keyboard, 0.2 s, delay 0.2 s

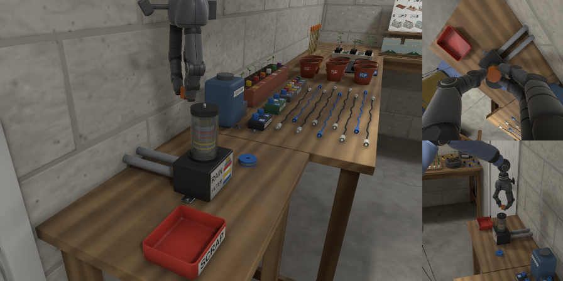R -42 163 591, -1 100 0, -27 0 96, 21, tips 0 -22 176, 15 21 178, -15 22 179. Camera 398, 1 42 91, 100 -2 0

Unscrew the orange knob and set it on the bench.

> a25 f28 s15 e21 x15
